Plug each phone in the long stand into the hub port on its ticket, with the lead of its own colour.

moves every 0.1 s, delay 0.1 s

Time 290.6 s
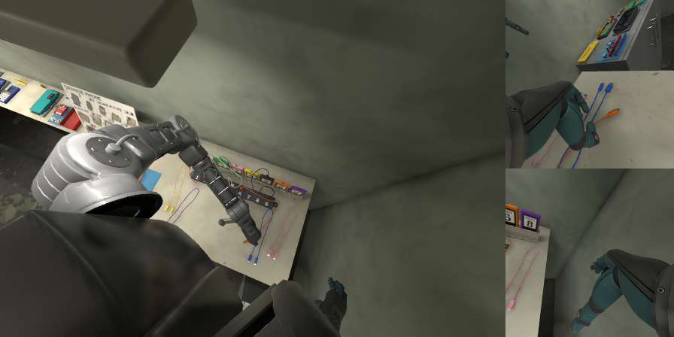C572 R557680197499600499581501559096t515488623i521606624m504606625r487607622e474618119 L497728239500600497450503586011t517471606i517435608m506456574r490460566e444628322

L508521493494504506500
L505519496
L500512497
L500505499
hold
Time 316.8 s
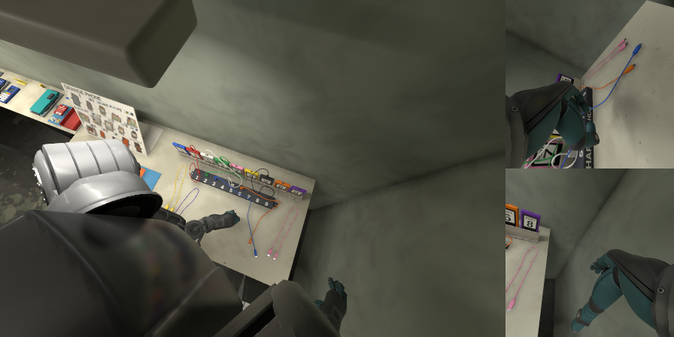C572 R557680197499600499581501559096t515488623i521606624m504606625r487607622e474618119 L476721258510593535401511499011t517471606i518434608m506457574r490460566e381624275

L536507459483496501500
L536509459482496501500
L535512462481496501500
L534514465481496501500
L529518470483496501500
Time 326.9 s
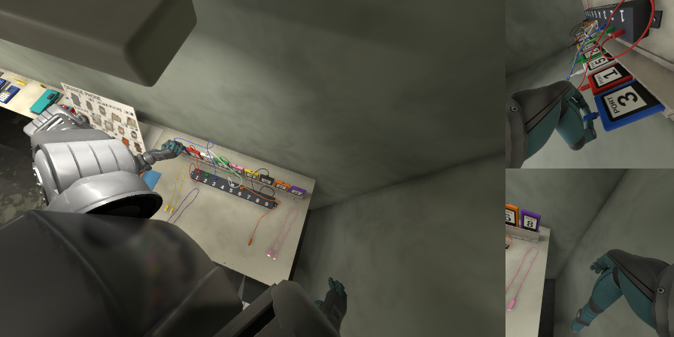C572 R557679197499600499581501559096t515488623i521606624m504606625r487607622e474618119 L407699350535518592406510534000t517464606i519444608m507455563r490457556e377602309

L500503500496506501500
hold
L500503498499501501500
hold
hold
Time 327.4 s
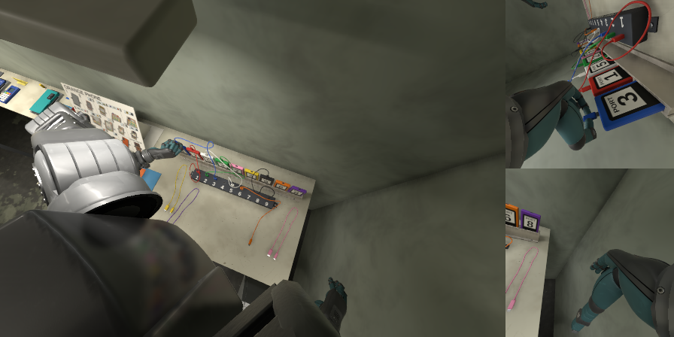C572 R557679197499600499581501559096t515488623i521606624m504606625r487607622e474618119 L407700350540521589408510539000t517464606i519444608m507455563r490457556e378601311

L500497500
L501495501t506484491i503516490
L501495502
L500497501
L500498500t502484491i503514491
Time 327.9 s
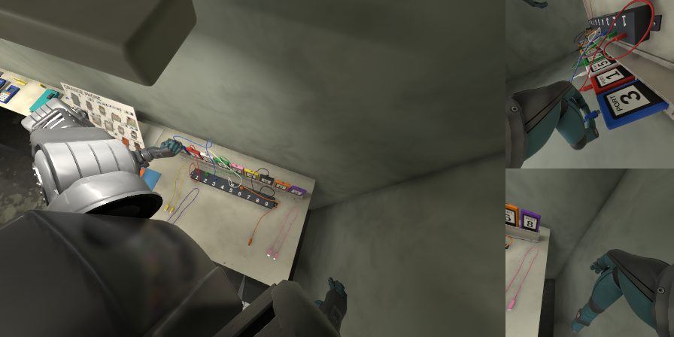C572 R557679197499600499581501559096t515488623i521606624m504606625r487607622e474618119 L407698351540522589408510539001t521465606i519444607m507455563r490457556e377599313

L500499500
hold
hold
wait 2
L500500499505500505500
L501500498509499509500
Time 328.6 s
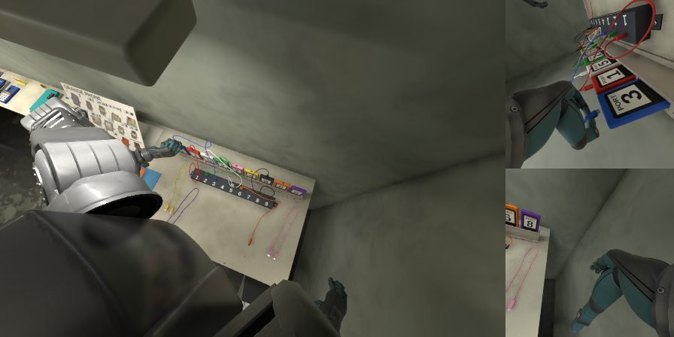C572 R557679197499600499581501559096t515488623i521606624m504606625r487607622e474618119 L407698351540521589408509539001t521465606i519444608m507455563r490457556e377598313

L501500497511499512500
L501501497511499512500
L501502499507500508500t500484492i503514492
L500504500
L500505500
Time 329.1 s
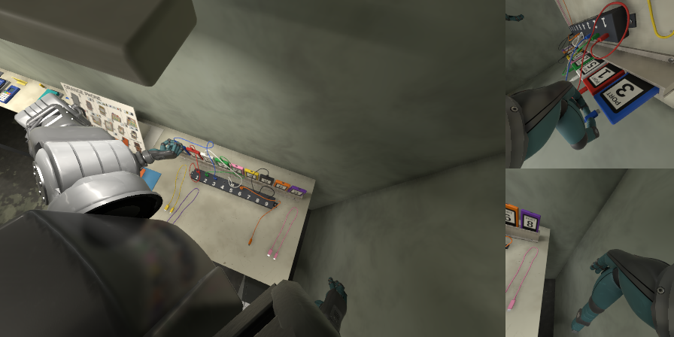C572 R557679197499600499581501559096t515488623i521606624m504606625r487607622e474618119 L407698350536513592408487538001t520465606i519444608m507455563r490457556e377597313

L500505499
L500503499
hold
hold
hold
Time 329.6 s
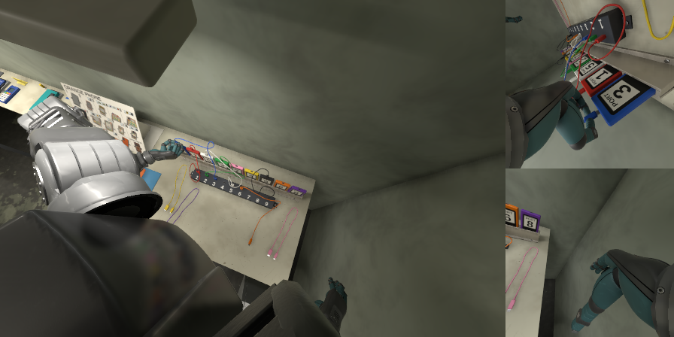C572 R557679197499600499581501559096t515488623i521606624m504606625r487607622e474618119 L407699350536513592408487538001t518465606i519444608m507455563r490457556e377598313

hold
hold
hold
hold
hold
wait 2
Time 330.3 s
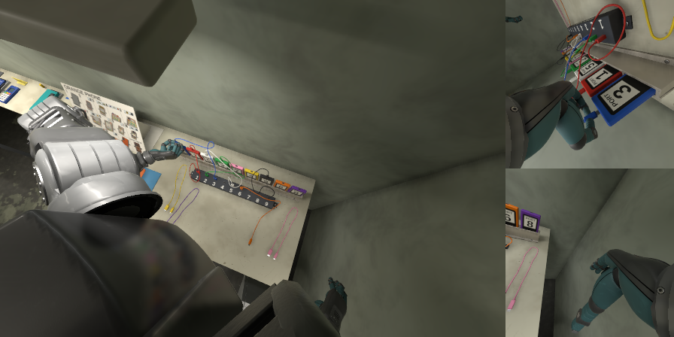C572 R557679197499600499581501559096t515488623i521606624m504606625r487607622e474618119 L407699350536513592408487538001t518465606i519444608m507455563r490457556e377598313

hold
L500502500500500499500t502483490i503515490
L499503499500501498500t502483489i504516489
L498504499499502496500
L497504499500504494500
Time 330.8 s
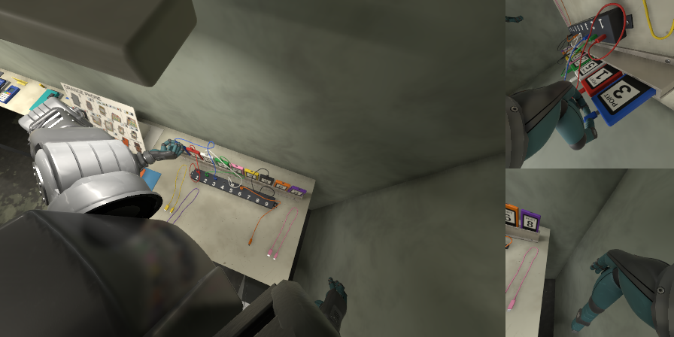C572 R557679197499600499581501559096t515488623i521606624m504606625r487607622e474618119 L407699350537512592408489539000t517465606i519444608m507455563r490457556e377600312

L497504498500505494500
L498504498498506497500
L499503500494505501500
L500503501492500504500
L501503501492494504500
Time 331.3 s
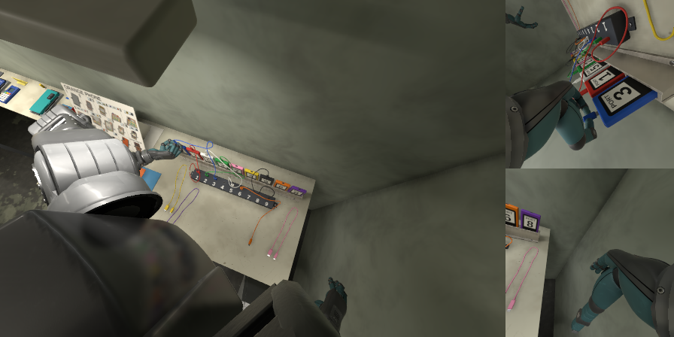C572 R557680197499600499581501559096t515488623i521606624m504606625r487607622e474618119 L407699350545514588411496546000t517464606i519444608m507455563r490457556e378600312

L501503500494488503500
L500504499498485501500
L499504497503486499500
L499504496507490498500
L498503496508498498500
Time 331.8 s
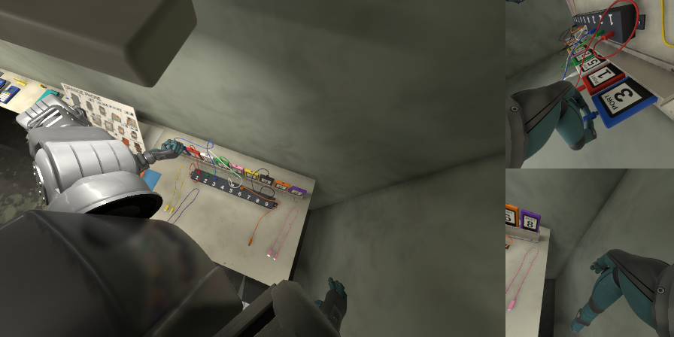C571 R557679197499600499581501559096t515488623i521606624m504606625r487607622e474618119 L406700350526518595404496527000t517465606i519444607m507455563r490457556e376599311

L498503497506505499500
L499503498501508500500
L499503500497508501500
L499503500497505502500
hold
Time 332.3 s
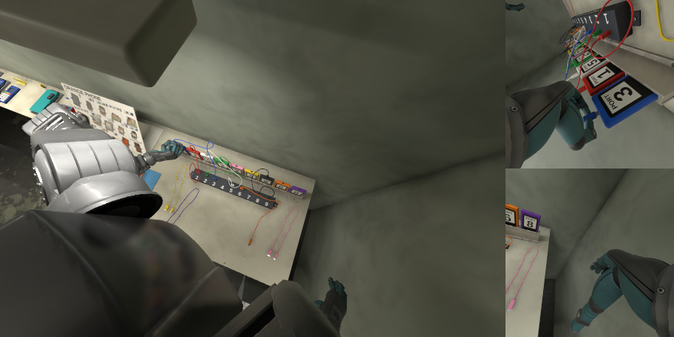C572 R557679197499600499581501559096t515488623i521606624m504606625r487607622e474618119 L406699350534514593406496535000t517465606i519444608m507455563r490457556e377600311

hold
L500497500
L500495501t504484490i504515491
L500495502500500500500
L500497501
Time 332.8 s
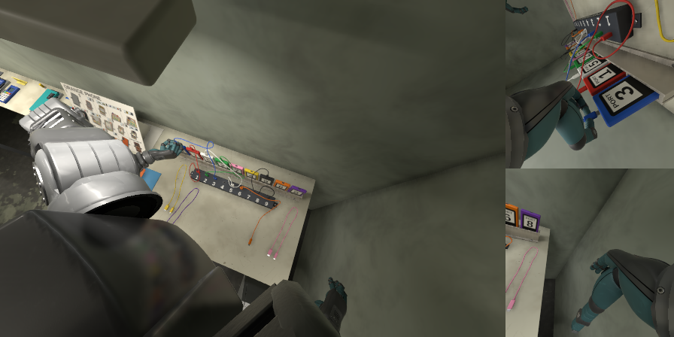C572 R557679197499600499581501559096t515488623i521606624m504606625r487607622e474618119 L406698350535515593407495536000t518465606i519444607m507455563r490457556e377598313

hold
Lt502484491i503514492
hold
hold
hold
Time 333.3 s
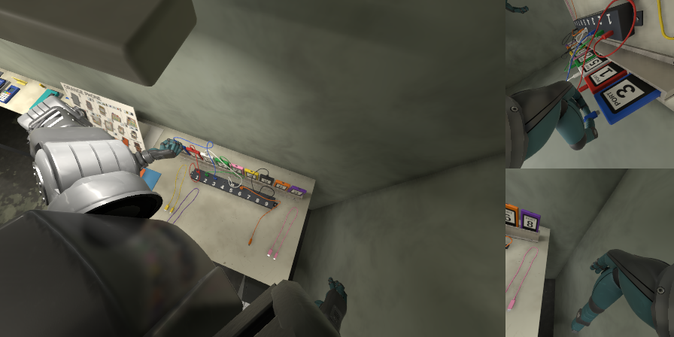C572 R557679197499600499581501559096t515488623i521606624m504606625r487607622e474618119 L406698350535515593407495536001t518465606i519444608m507455563r490457556e377598313

hold
L500500499498501502500
L500500498497502504500
L500500498496502505500
L501500497496502504500
L501502498497502502500
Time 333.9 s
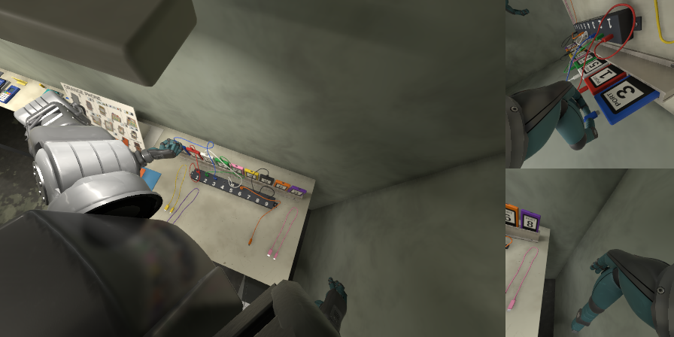C572 R557679197499600499581501559096t515488623i521606624m504606625r487607622e474618119 L406698350536521591408492538001t518465606i519444608m507455563r490457556e377594316

L500504500
L500505500
L500505499
hold
L499502499
